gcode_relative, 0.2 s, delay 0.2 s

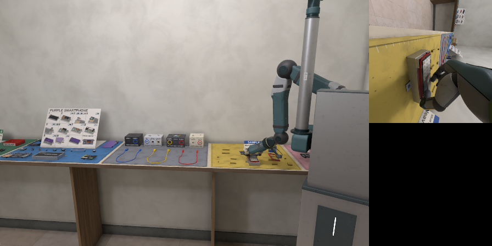R 157 472 882, 61 43 -67, -59 81 -3, 17, tips 17 25 107, 17 68 108, 6 44 67. Base. Camera -1214 -29 1405, 79 58 -22, 59 -81 -1

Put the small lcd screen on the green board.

G91 G1 X0.0 Y0.0 Z0.0 A0.0 B0.0 C0.0 S1.6
